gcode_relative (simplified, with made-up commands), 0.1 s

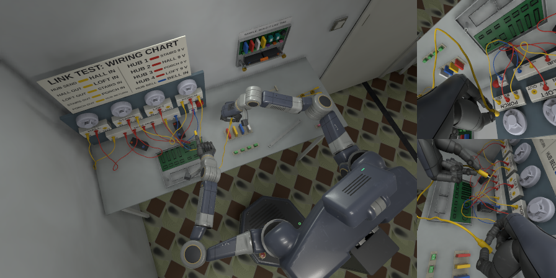R 596 4 318, -12 -12 -99, 70 70 -17, 0, tips 20 35 106, 19 55 108, 7 45 63, -10 43 56, -22 42 51. L 614 191 327, 97 -26 0, 7 25 97, 0, tips 14 -36 125, 16 -53 126, 7 -44 68, -10 -41 60, -21 -40 54. Base. Camera 211 384 1474, 30 -19 -93, -59 -81 -3

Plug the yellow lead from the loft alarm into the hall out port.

T1 G91 G1 X0.0 Y0.0 Z0.0 A-0.1 B0.0 C0.0 S0.0
T2 G91 G1 X0.1 Y-0.4 Z0.3
M100 (base) 8.6 29.0 -1.3
